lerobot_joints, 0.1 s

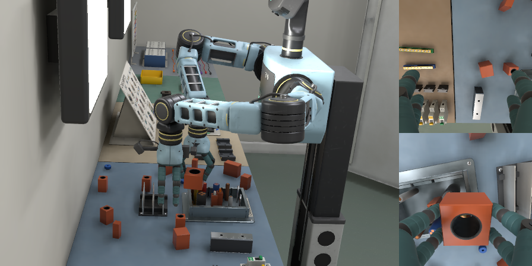R joints 100 11 -116 114 -91 65 -69, 321 12 1011, 0 -1 -100, 99 -17 0, 53, tips 19 -34 130, 19 35 131, -19 35 131, -19 -34 131. L joints 119 71 -124 119 -85 80 -45, 410 296 1101, 0 0 -100, 0 -100 0, 112, tips 19 66 131, 19 -66 131, -19 -66 131, -19 66 131. Torso joints 842. Base. Camera 436 1490 1722, -8 -93 -36, -100 6 6
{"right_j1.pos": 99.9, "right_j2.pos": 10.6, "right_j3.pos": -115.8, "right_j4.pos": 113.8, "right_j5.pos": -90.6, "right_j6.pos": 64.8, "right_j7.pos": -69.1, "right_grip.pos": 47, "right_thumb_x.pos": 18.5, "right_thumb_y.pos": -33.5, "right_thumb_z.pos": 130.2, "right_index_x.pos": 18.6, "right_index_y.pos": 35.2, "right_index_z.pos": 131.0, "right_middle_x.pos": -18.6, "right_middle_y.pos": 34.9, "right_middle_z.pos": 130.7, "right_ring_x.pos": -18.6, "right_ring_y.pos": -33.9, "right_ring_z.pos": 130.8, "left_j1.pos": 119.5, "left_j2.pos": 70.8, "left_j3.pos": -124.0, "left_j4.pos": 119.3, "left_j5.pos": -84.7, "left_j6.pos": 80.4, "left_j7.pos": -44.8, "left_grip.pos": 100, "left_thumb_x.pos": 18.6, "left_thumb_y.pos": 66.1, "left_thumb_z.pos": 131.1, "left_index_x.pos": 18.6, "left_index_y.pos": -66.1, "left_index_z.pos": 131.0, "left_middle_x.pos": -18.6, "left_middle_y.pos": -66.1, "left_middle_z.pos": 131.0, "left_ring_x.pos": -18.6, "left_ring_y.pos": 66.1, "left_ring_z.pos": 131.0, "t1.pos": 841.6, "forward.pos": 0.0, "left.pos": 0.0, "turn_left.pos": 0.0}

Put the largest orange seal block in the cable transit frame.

{"right_j1.pos": 98.6, "right_j2.pos": 6.2, "right_j3.pos": -115.4, "right_j4.pos": 114.1, "right_j5.pos": -92.2, "right_j6.pos": 64.4, "right_j7.pos": -72.9, "right_grip.pos": 34, "right_thumb_x.pos": 18.5, "right_thumb_y.pos": -9.9, "right_thumb_z.pos": 123.6, "right_index_x.pos": 18.6, "right_index_y.pos": -3.1, "right_index_z.pos": 117.5, "right_middle_x.pos": -18.6, "right_middle_y.pos": -4.1, "right_middle_z.pos": 116.9, "right_ring_x.pos": -18.6, "right_ring_y.pos": 3.8, "right_ring_z.pos": 117.1, "left_j1.pos": 119.4, "left_j2.pos": 70.7, "left_j3.pos": -124.0, "left_j4.pos": 119.3, "left_j5.pos": -84.7, "left_j6.pos": 80.4, "left_j7.pos": -44.7, "left_grip.pos": 100, "left_thumb_x.pos": 18.6, "left_thumb_y.pos": 66.1, "left_thumb_z.pos": 131.0, "left_index_x.pos": 18.6, "left_index_y.pos": -66.1, "left_index_z.pos": 131.0, "left_middle_x.pos": -18.6, "left_middle_y.pos": -66.1, "left_middle_z.pos": 131.0, "left_ring_x.pos": -18.6, "left_ring_y.pos": 66.1, "left_ring_z.pos": 131.0, "t1.pos": 841.6, "forward.pos": 0.0, "left.pos": 0.0, "turn_left.pos": 0.0}
